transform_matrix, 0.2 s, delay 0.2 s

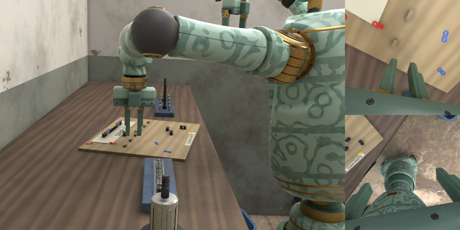R 394 -118 1171, 0 0 -100, 0 -100 0, 110. L 444 332 913, -1 1 -100, -73 -68 0, 20. Camera -229 1091 1205, 57 -79 -23, -81 -59 5
right matrix: 1.000 0.000 0.000 0.394 0.000 -1.000 -0.001 -0.118 0.000 0.001 -1.000 1.171; gripper: 0.110
left matrix: 0.681 -0.732 -0.005 0.444 -0.732 -0.681 0.010 0.332 -0.011 -0.003 -1.000 0.913; gripper: 0.020

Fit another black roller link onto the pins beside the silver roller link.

right matrix: 1.000 -0.001 -0.001 0.394 -0.001 -1.000 0.000 -0.118 -0.001 0.000 -1.000 1.172
left matrix: 0.699 -0.715 0.001 0.524 -0.715 -0.699 0.006 0.273 -0.004 -0.005 -1.000 0.913
